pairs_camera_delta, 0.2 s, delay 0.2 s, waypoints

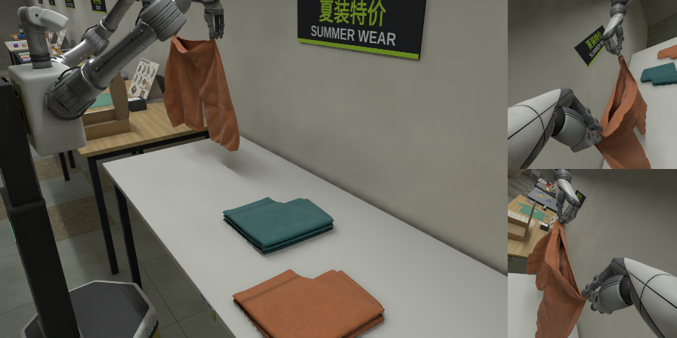R -156 -519 1687, 6 85 52, 10 -53 84, 0, tips 21 60 129, 31 62 138, 5 46 130, -11 49 129. L -361 -626 1950, 18 91 37, -95 7 30, 0, tips 17 -40 135, 26 -53 135, 9 -55 136, -11 -51 132. Base. Camera 1587, -4 -92 -40

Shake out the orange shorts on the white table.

R: position x=-1 y=+0 z=-3 rotation rx=+0.1 ry=+0.0 rz=-0.1 thumb thumb_x=+1 thumb_y=+19 thumb_z=-12 index index_x=-12 index_y=-31 index_z=-13 middle middle_x=+0 middle_y=+0 middle_z=+0 ring ring_x=+0 ring_y=+1 ring_z=+0 | L: position x=-1 y=-1 z=-2 rotation rx=+0.2 ry=+0.2 rz=+0.2 thumb thumb_x=+5 thumb_y=-39 thumb_z=-20 index index_x=-8 index_y=+21 index_z=-11 middle middle_x=-3 middle_y=+13 middle_z=-7 ring ring_x=+0 ring_y=-1 ring_z=+0 | base forward=+0 left=+0 turn_left=+0.0
